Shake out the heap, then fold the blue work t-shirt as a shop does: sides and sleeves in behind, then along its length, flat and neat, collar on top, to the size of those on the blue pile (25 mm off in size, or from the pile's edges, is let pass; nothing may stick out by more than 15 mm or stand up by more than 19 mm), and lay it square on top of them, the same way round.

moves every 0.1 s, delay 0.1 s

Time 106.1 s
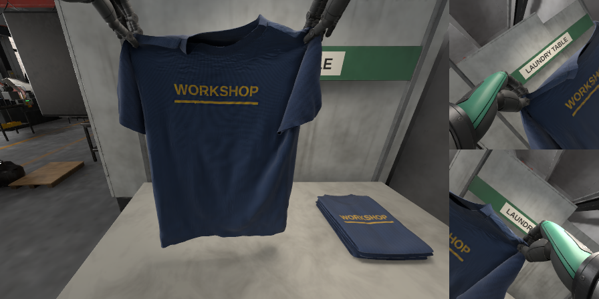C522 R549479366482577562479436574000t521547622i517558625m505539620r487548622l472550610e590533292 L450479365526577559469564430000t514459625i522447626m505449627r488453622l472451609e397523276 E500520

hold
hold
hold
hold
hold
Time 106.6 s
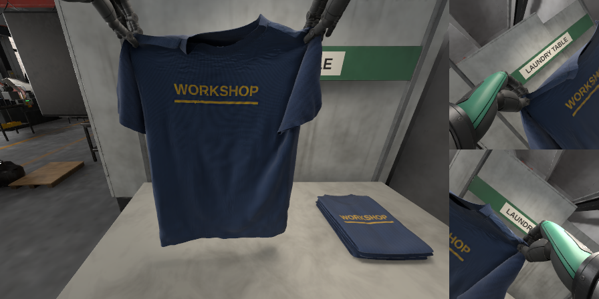C522 R549479366482577562479436574000t521547622i517558625m505539620r487548622l472550610e590533292 L450479365526577559469564430000t514459625i522447626m505449627r488453622l472451609e397523276 E500520

hold
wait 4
R500486517 L499485517
R500473535 L499472535
R500466545 L500466546
R501484522 L500485522
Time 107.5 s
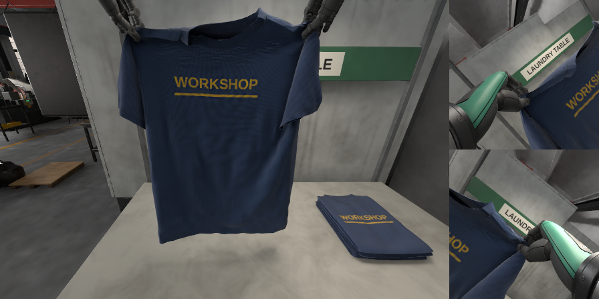C522 R549474372482577561479436574000t521547622i517558625m505539620r487548622l472550610e586527294 L450474371527577558469564430000t514459625i522447626m505449627r488453622l472451609e404518281 E500520

R501507486 L500508486
R501524458r500499500 L498524457
R499528447 L498529447e453530474
R499522458 L499523458
R500503495 L500504494
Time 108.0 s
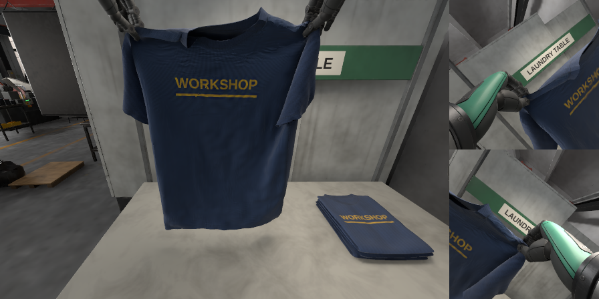C522 R549477366483576562480435574000t521547622i517558625m505539620r487548622l472550610e589532292 L451477366526576559469565430000t514459625i522447626m505449627r488453622l472451609e399522277 E500520

R501483530 L500482530
R501473550 L501472550
R501471551 L500472551
R501485522 L500487522
R500506482 L499507482
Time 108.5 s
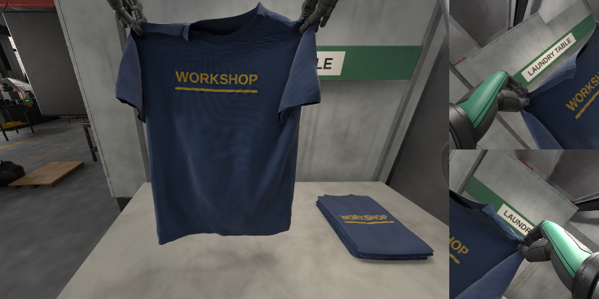C522 R549471377482577561479437575000t521547622i517558625m505539620r487547622l472550610e582523293 L451471376527577558468564430000t514459625i522447626m505449627r488453622l472451609e409515282 E500520

R500523455 L497524454e454529480
R499528447 L497529447e452530473
R500523460e524527493 L499525460
R501504497e506501498 L500504496
R502483531 L501482530
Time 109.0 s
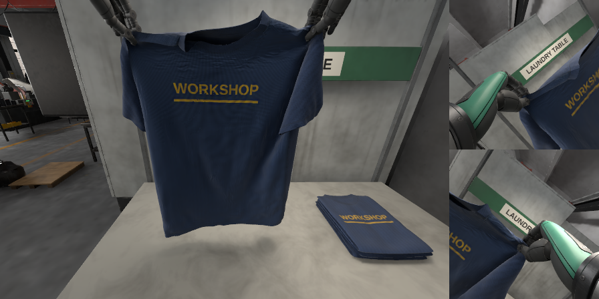C522 R549479363483576563480435573000t521547622i517558625m505539620r487547622l472550610e591535293 L450479362526576559469565430000t514459625i522447626m505449627r488453622l472451609e396524276 E500520

R501472548 L501471548
R501472549 L499472550
R500486522 L499487522
R500509484 L499510484
R500527458 L497528457
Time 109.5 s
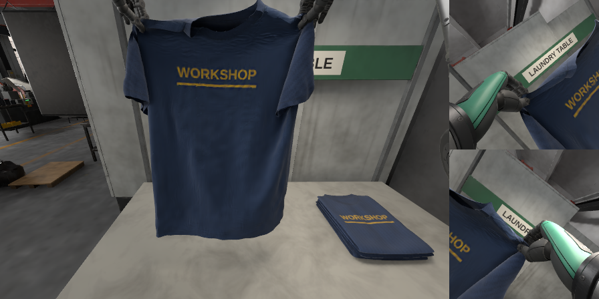C523 R549470378482577561479437575000t521547622i517558625m505539620r487547622l472550610e581521292 L451470378527577557468563430000t514459625i522447626m505449627r488453622l472451609e411513282 E500520

R499526458 L498527457
R499515476 L499516475e476514484
R501506493 Le491502492
L500502501
hold
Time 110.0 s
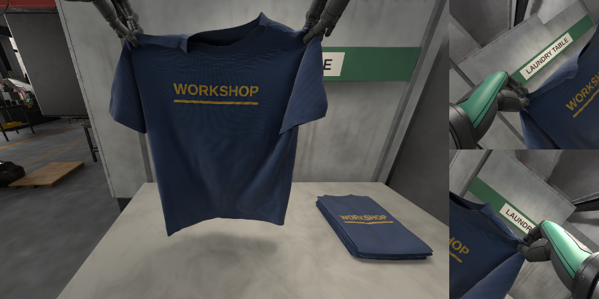C522 R549479366483576562480435573000t521547622i517558625m505539620r487547622l472550610e590534293 L451479365526576559469565430000t514459625i522447626m505449627r488453622l472451609e397523277 E500520

hold
hold
hold
hold
hold
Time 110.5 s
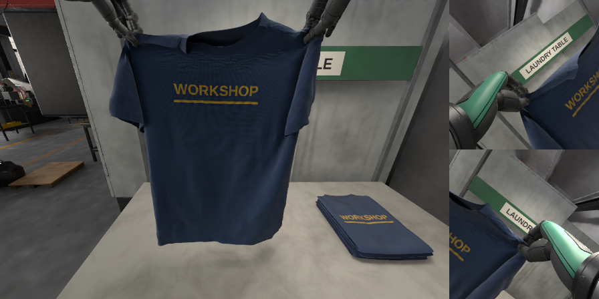C522 R549479366482577562479436574000t521547622i517558625m505539620r487547622l472550610e590534292 L451479365526577559469564430000t514459625i522447626m505449627r488453622l472451609e397523276 E500520

hold
hold
hold
hold
hold
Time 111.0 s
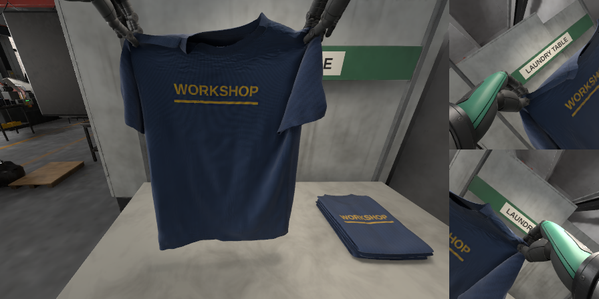C522 R549479366482577562479436574000t521547622i517558625m505539620r487547622l472550610e590534292 L451479365526577559469564430000t514459625i522447626m505449627r488453622l472451609e397523276 E500520

hold
hold
B501500502
B502501508
B504502517
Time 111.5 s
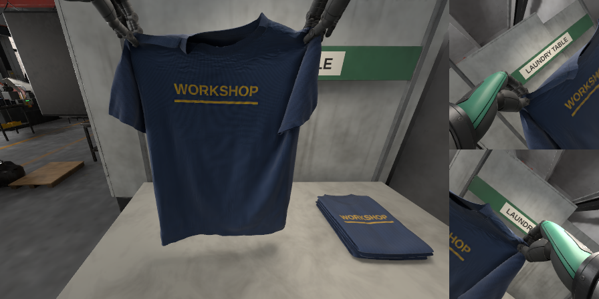C522 R549479366482577562479436574000t521547622i517558625m505539620r487547622l472550610e590534292 L451479365526577559469564430000t514459625i522447626m505449627r488453622l472451609e397523276 E500520

B507504527
B510505536
B513507545
B514507553
B516509560
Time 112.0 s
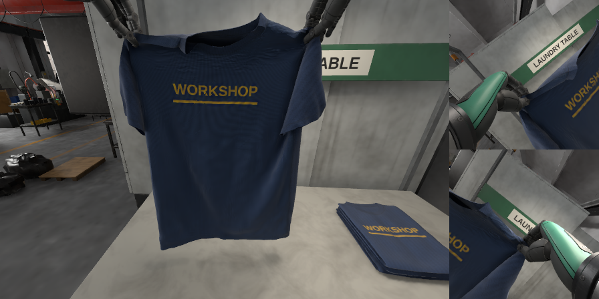C522 R549479366482577562479436574000t521547622i517558625m505539620r487547622l472550610e590534292 L451479365526577559469564430000t514459625i522447626m505449627r488453622l472451609e397523277 E500520

B518509567
B520511573
B521511579
B522513583
B523513586
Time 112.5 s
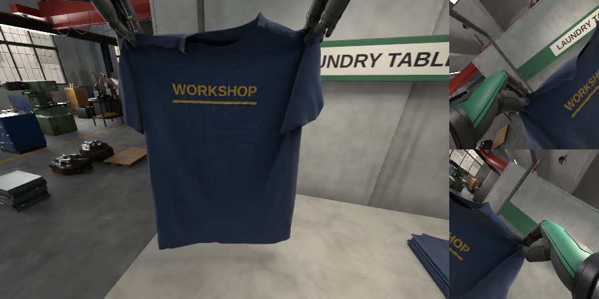C522 R549479366482577562479436574000t521547622i517559626m505539620r487547622l472550610e590534292 L451479365526577559469564430000t514459625i522447626m505449627r488453622l472451609e397523276 E500520

B523513588
B523513589
B523513589
B523514588
B523513586
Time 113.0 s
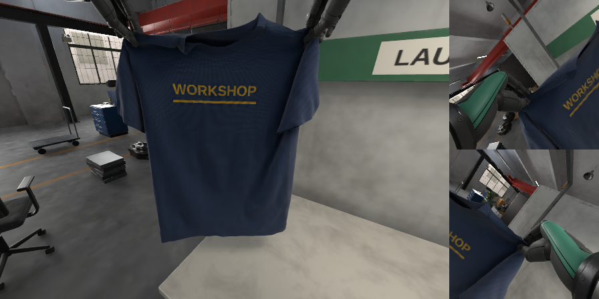C522 R549479366482577562479436574000t521548622i517559626m505539620r487547622l472550610e590534292 L451479365526577559469564430000t514459625i522447626m505449627r488453622l472451609e397523276 E500520

B522512583
B521511579
Ri502479491 B519511573
R501498497 B518510567
B516509560
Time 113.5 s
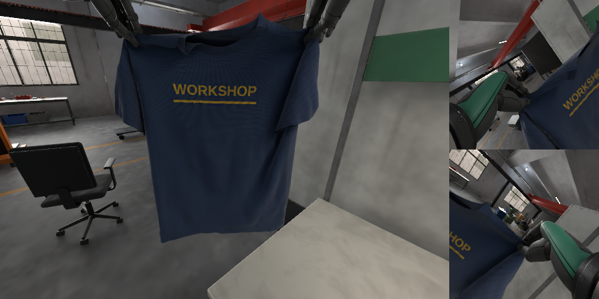C522 R549479366483577562479436574000t521548622i517559626m505539620r487547622l472550610e590533292 L451479365526577558469564430000t514459625i522447626m505449627r488453622l472451609e397523276 E500520

B514507554
B512506545
B510505536
B508504527
B505502518
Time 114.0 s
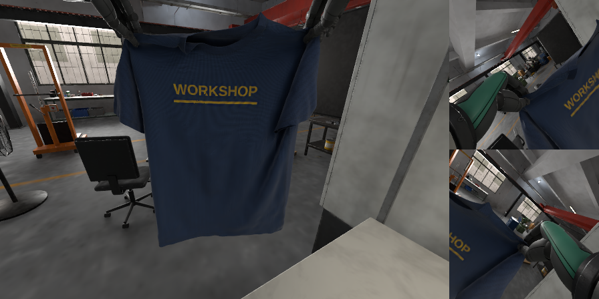C522 R549479366483577562479436574000t521548622i517559626m505539620r487547622l472550610e590533292 L451479365527577559469564430000t514458625i522447626m505449627r488453622l472451609e397523276 E500520

hold
L501499498
hold
hold
hold
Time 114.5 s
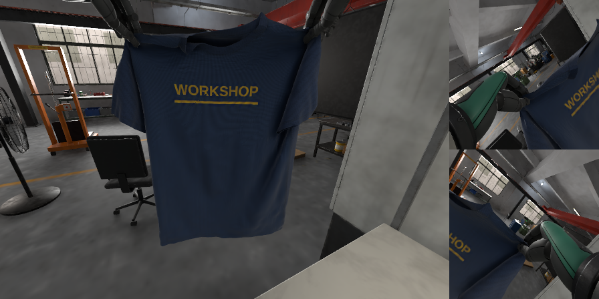C522 R549479366482577562479436574000t521548622i517559626m505539620r487547622l472550610e590533292 L451479365526577559469564430000t514458625i522447626m505449627r488453622l472451609e397523276 E500520

hold
hold
hold
hold
hold
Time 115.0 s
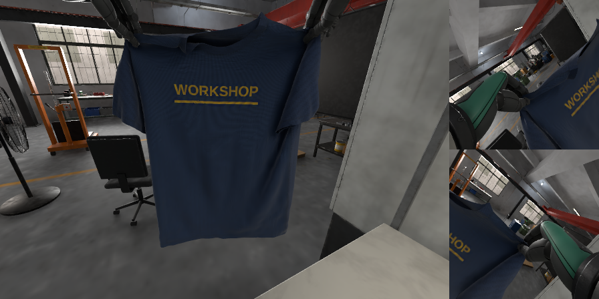C522 R549479366482577562479436574000t521548622i517559626m505539620r487547622l472550610e590533292 L450479365526577559469564430000t514458625i522447626m505449627r488453622l472451609e397523276 E500520

hold
hold
hold
hold
hold
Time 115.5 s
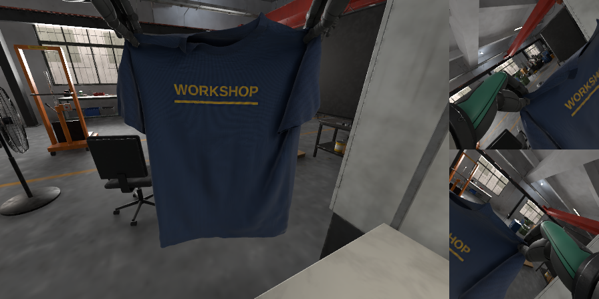C522 R549479366482577562479436574000t521548622i517559626m505539620r487547622l472550610e590533292 L450479365526577559469564430000t514458625i522447626m505449627r488453622l472451609e397523276 E500520

hold
hold
hold
hold
hold
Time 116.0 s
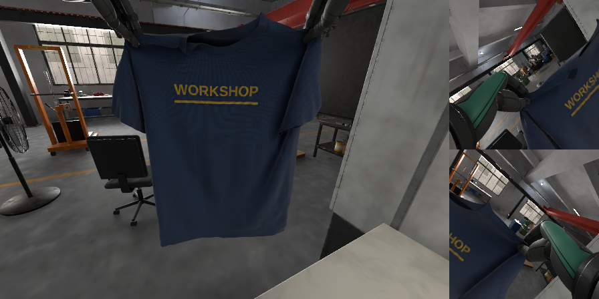C522 R549479366482577562479436574000t521548622i517559626m505539620r487547622l472550610e590533292 L451479365526577559469564430000t514458625i522447626m505449627r488453622l472451609e397523276 E500520

hold
hold
hold
hold
hold
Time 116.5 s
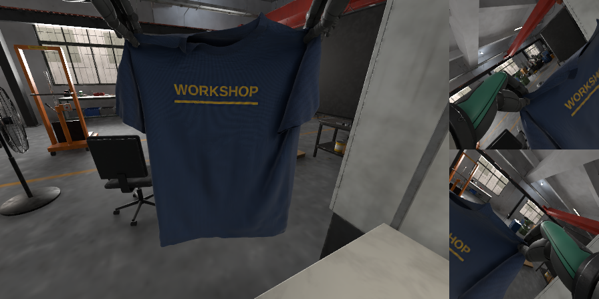C522 R549479366482577562479436574000t521548622i517559626m505539620r487547622l472550610e590533292 L451479365526577559469564430000t514458625i522447626m505449627r488453622l472451609e397523276 E500520

hold
hold
hold
hold
hold
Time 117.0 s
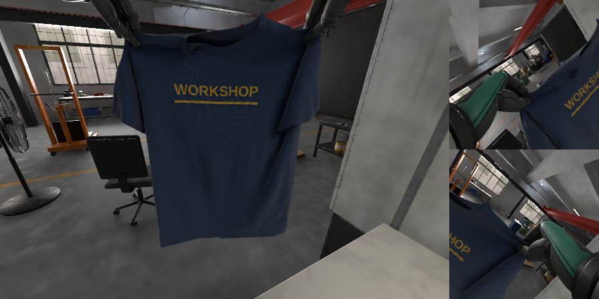C522 R549479366482577562479436574000t521548622i517559626m505539620r487547622l472550610e590533292 L451479365526577559469564430000t514458625i522447626m505449627r488453622l472451609e397523276 E500520

hold
hold
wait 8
R500501500 L500501500e501504502
R500507500e497509503 L500507500e505514509
R500516501e495519506 L500516501e508527514
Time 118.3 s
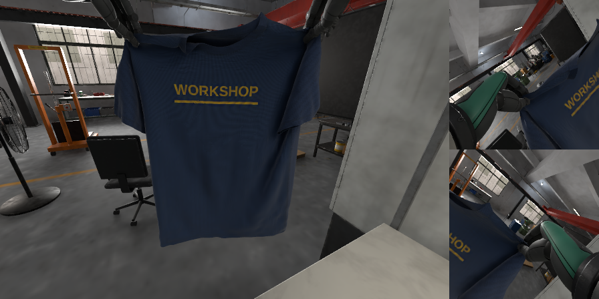C522 R549479366482577562479436574000t521548622i517559626m505539620r487547622l472550610e590533292 L450479365526577559469564430000t514458625i522447626m505449627r488453622l472451609e397523276 E500520

R500526502499500500500e494528508 L500526503e509537517
R500530503e495532509 L500530503e508540516
R500530502e496533508 L500530502e506539515
R501524500e498528507 L499524500e505532512
R501521498e498525507 L500521498e505529511
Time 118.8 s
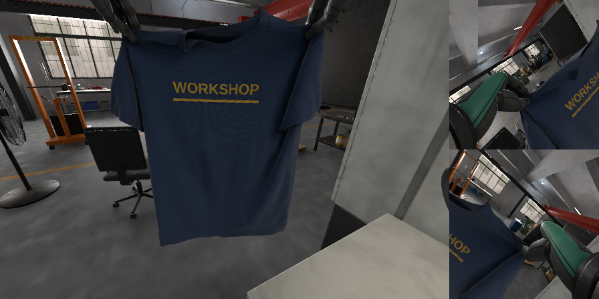C524 R549481363482577561479437574000t521548622i517559626m505539620r487547622l472550610e588536292 L451481363527577558469564430000t514458625i522447626m505449627r488453622l472451609e400529280 E500520

R500521497e498525508 L500521497e506529512
R500523498e497527508 L500523498e507531513
R500518499e497522508 L499518499e508527513
R500511498e495516508 L499511498e510521513
R500503496501500500500e496508506 L500504496e509512510
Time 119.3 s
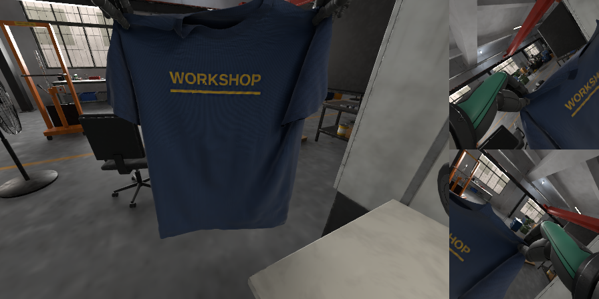C527 R549479358482577561479436574000t521548622i517559626m505539620r487547622l472550610e587536291 L451479358527577559469564430000t514458625i522447626m505449627r488453622l472451609e403532281 E500520

Le504503504
L500496497
hold
hold
hold
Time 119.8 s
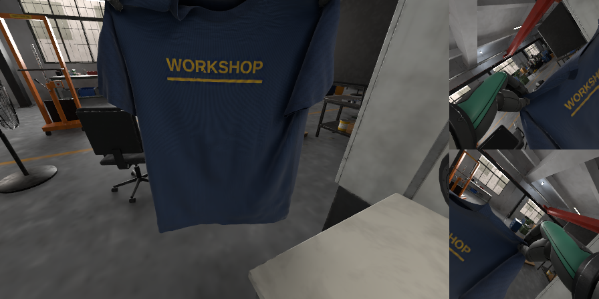C527 R549475356482576562479436574000t521548622i517559626m505539620r487547622l472550610e586533291 L451475355527577559469564430000t514458625i522447626m505449627r488453622l472451609e405530282 E500520

hold
hold
hold
hold
hold
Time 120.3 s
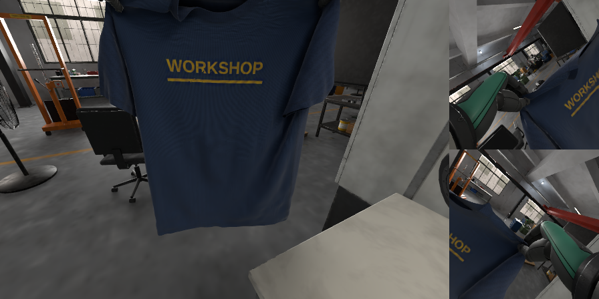C527 R549476356482577562479436574000t521548622i517559626m505539620r487547622l472550610e586534291 L451475355527577558469564430000t514458625i522447626m505449627r488453622l472451609e405530282 E500520

R503501501 L501502499
R512509506498499499500 L512510498499499501500
R523519510497499499500 L524519496499497501500
R531525514496499499500 L532525495498496501500
R533526514496498499500 L533525495498496501500
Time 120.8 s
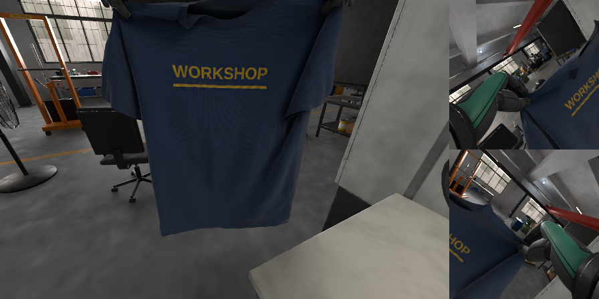C527 R553479358482578560478437575000t521548622i517559626m505539620r487547622l472550610e588536290 L455479355525577558470563429000t514458625i522447626m505449627r488453622l472451609e406532283 E500520

R531524514496498499500 L532525495498497501500
R529524514496498498500 L531525495498497501500
R529525514496498498500 L531525495498496501500
R530525514496498498500 L531525495498496501500
R531525514496499499500 L532525495498496501500
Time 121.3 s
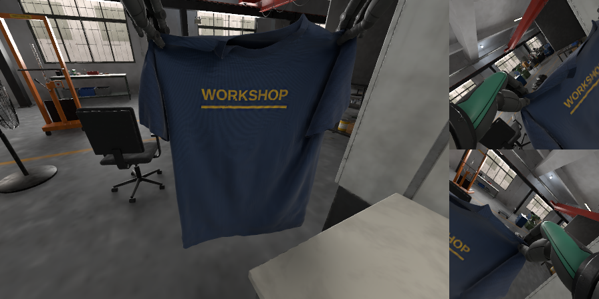C527 R568492365482582554474443578000t521548622i517559626m505539620r487547622l472550610e594542287 L471492352520579557474561425000t514458625i522447626m505449627r488453622l472451609e408537285 E500520

R530524513496499499500 L531526495497497501500
R528526511496498498500 L530527494497497501500
R527528509495498498500 L529528493496497501500
R526529508495498498500 L529529492496497501500
R526529508494499498500 L529529493495497501500
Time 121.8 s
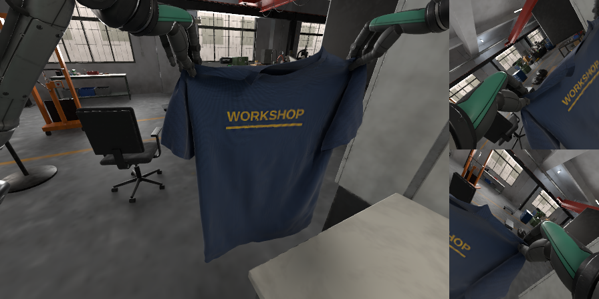C527 R582505371483587547470450581000t521548622i517559626m505539620r487547622l472550610e598546285 L486505350515582555478557421000t514458625i522447626m505449627r488453622l472451609e414541288 E500520

R525529508494498497500 L530529492495497502500
R525529508494498497500 L530529493495497502500
R525529508495498498500 L529529493496497501500
R526528508495499498500 L529529493496497501500
R525528508495498497500 L529529492495497501500
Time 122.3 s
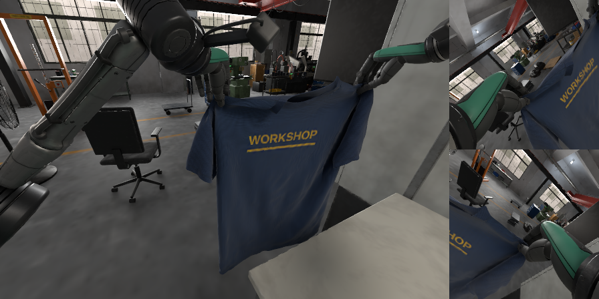C527 R595520375485591538466459585000t521548622i517559626m505539620r487547622l472550610e600548283 L501521347511586549481550416000t514458625i522447626m505449627r488453622l472451609e423544292 E500520

R525529507494498497500 L529530492495497502500e520504505
R523532506494498497500 L527532493495498501500e519505504
R522534505494498497500 L525534494495498501500
R521536504493498497500 L524536494494498501500
R521536504493498496500 L525536494494498501500e516505501
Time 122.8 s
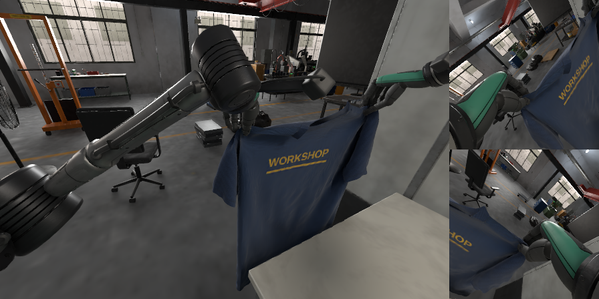C527 R607536379487595528461469587000t522548622i517559626m505539620r487547622l472550610e601546282 L515536343507590542484543411000t514458625i522447626m505449627r488453622l472451609e433547295 E500520

R521536504493498496500 L525537493494498501500e513500501
R520534503494498496500 L523536493494499501500e514501501
R517530503495498497500 L519531494495499501500e514507501
R514524503496498498500 L516525496496499501500e514508500
R512520504496499498500 L514521497497499501500e512506500
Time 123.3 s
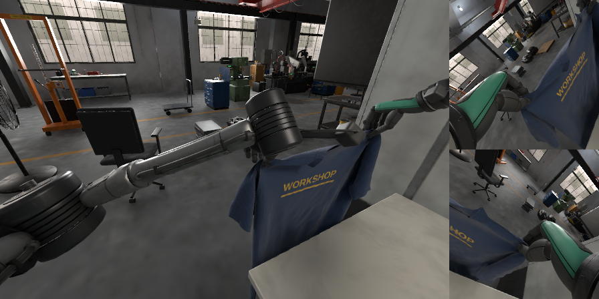C527 R617554380492598516456482588000t522548622i517559626m505539620r487547622l472550610e600542283 L527555340505594534486534407000t514458625i522447626m505449627r488453622l472451609e441550295 E500520

R509515502497499498500e488463504 L510516497497499501500
R504508500e492474503 L505509498
hold
hold
hold
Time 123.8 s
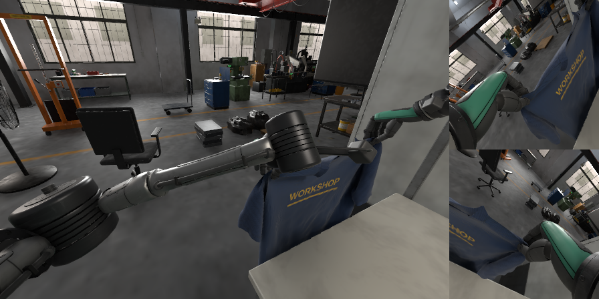C527 R621561381493599512454486588000t522548622i517559626m505539620r487547622l472550610e596530285 L532561339503595531487531406000t514458625i522447626m505449627r488453622l472451609e445552295 E500520

R500499500
hold
hold
E493503
E471512
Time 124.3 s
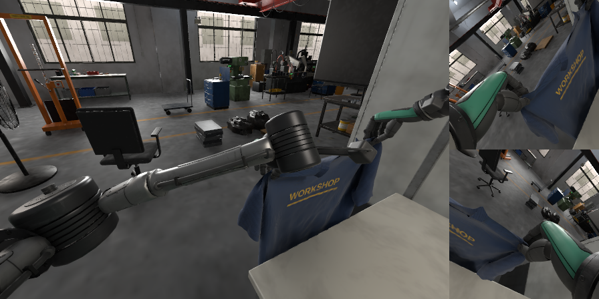C527 R621561381494599512454486588000t522548622i517559626m505539620r487547622l472550610e596530285 L532561339503595531487531406000t514458625i522447626m505449627r488453622l472451609e445552295 E500520

E438526
E406540
E387548
E389548
E412538
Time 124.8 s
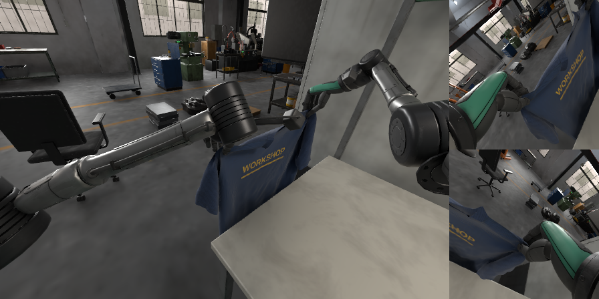C534 R569558410490599510430486570000t522548622i517559626m505539620r487547622l472550610e574527311 L497559343494595530516531406000t514458625i522447626m505449627r488453622l472451609e427549276 E483527

hold
hold
hold
hold
hold
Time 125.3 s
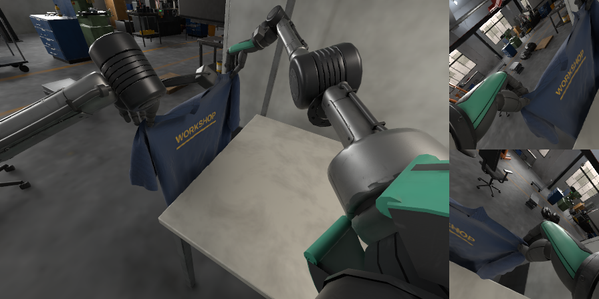C541 R511555423488599507413486546000t522548622i517559626m505539620r487547622l472550610e545524330 L462556338485595527543531415000t514458625i522447626m505449627r488453622l472451609e416547253 E465535

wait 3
B499500500
B496498500
B492496500
B486493500
B480491500
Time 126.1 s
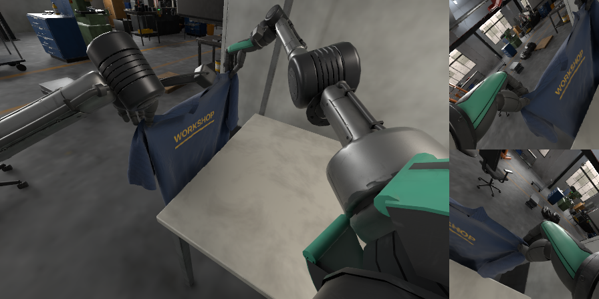C541 R511556423488599506412486546000t522548622i517559626m505539620r487547622l472550610e545524330 L461556337485595527543531415000t514458625i522447626m505449627r488453622l472451609e416547252 E465535

B474489500
B470486500
B465484499
B461482499
B457480499
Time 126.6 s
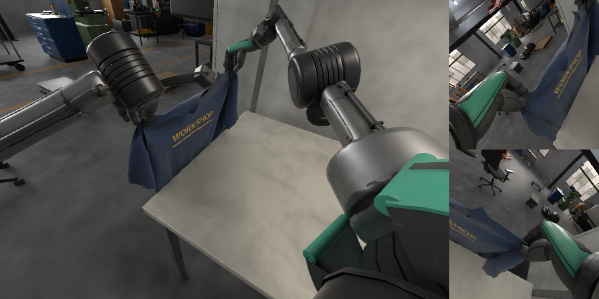C541 R511555423488599506412486546000t522548622i517559626m505539620r487547622l472550610e544524331 L461556337485595527543531415000t514458625i522447626m505449627r488453622l472451609e414547253 E465535

B453478500
B449477500
B446476500
B443474499
B441472499
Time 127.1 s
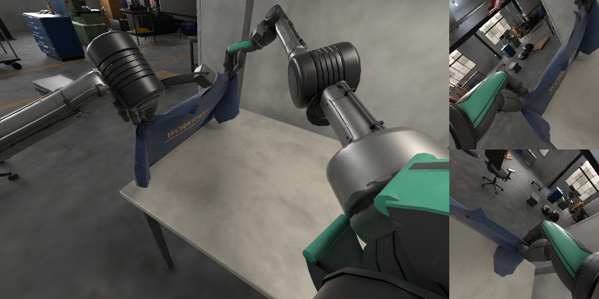C541 R511555423488599507412486546000t522548622i517559626m505539620r487547622l472550610e543524331 L461556338485595527543531415000t514458625i522447626m505449627r488453622l472451609e413547254 E465535

B439472499
B437471500
B436471499
B436471499
B437471499
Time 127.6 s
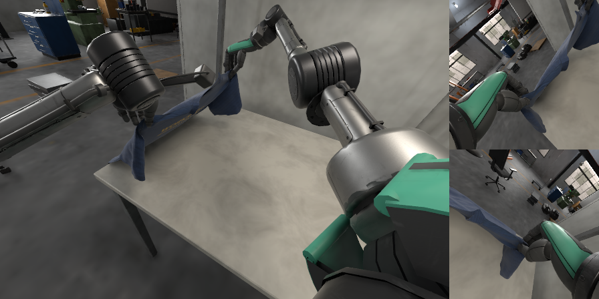C541 R511555423488599507412486546000t522548622i517559626m505539620r487547622l472550610e542524332 L461556338485595527543531415000t514458625i522447626m505449627r488453622l472451609e413547254 E465535

B437471500
B438471500
B439472499
B441473499
B443474499
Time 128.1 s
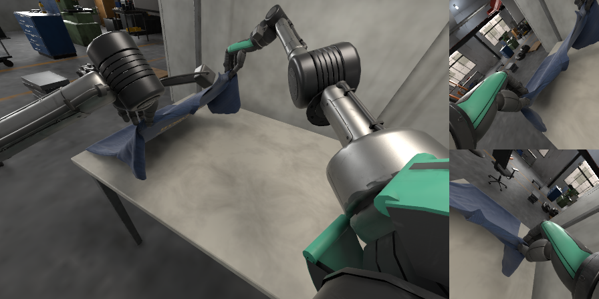C541 R511555423488599507412486546000t522548622i517559626m505539620r487547622l472550610e542524331 L461556338485595527543531415000t514458625i522447626m505449627r488453622l472451609e413547254 E465535

B447476500
B450477500
B454479500
B457480499
B461482499
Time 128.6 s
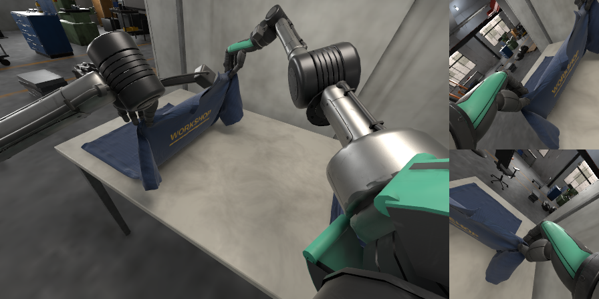C541 R511555423488599507412486546000t522548622i517559626m505539620r487547622l472550610e543524331 L461556338485595527543531415000t514458625i522447626m505449627r488453622l472451609e413547254 E465535

B466484500
B471487500
B476489500
B481492500
B487494500
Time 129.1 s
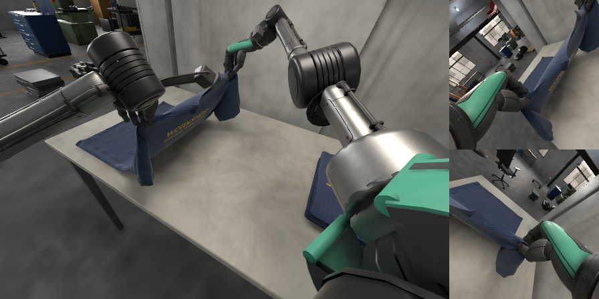C541 R511555423488599507412486546000t522548622i517559626m505539620r487547622l472550610e544524330 L461556338485595527543531415000t514458625i522447626m505449627r488453622l472451609e414547253 E465535

B493497500
hold
hold
hold
hold
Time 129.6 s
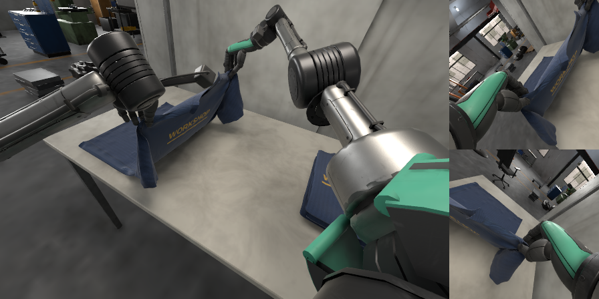C541 R511555423488599507412486546000t522548622i517559626m505539620r487547622l472550610e545524330 L461556337485595527543531415000t514458625i522447626m505449627r488453622l472451609e416547252 E465535

hold
L501499499
hold
hold
hold
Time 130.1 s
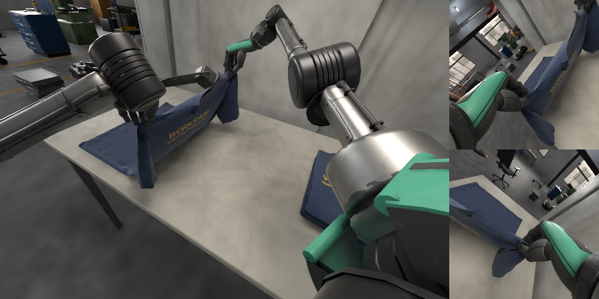C541 R511555423488599507412486546000t522548622i517559626m505539620r487547622l472550610e545524330 L462556338485595527543531415000t514458625i522447626m505449627r488453622l472451609e416547252 E465535

hold
hold
hold
hold
hold
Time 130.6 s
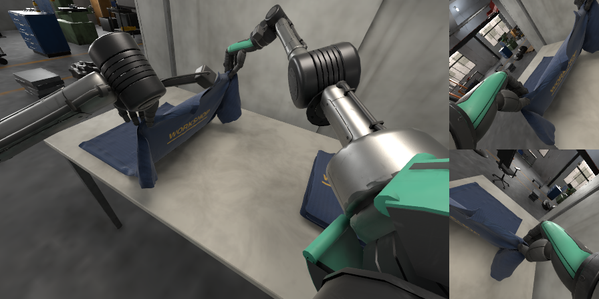C541 R511555423488599507412486546000t522548622i517559626m505539620r487547622l472550610e545524330 L462556338485595527543531415000t514458625i522447626m505449627r488453622l472451609e416547253 E465535

hold
hold
hold
hold
hold
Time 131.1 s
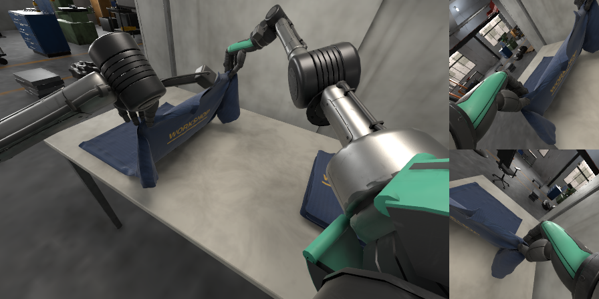C541 R511555423488599507412486546000t522548622i517559626m505539620r487547622l472550610e545524330 L462556338485595527543531415000t514458625i522447626m505449627r488453622l472451609e416547252 E465535

hold
hold
hold
hold
hold
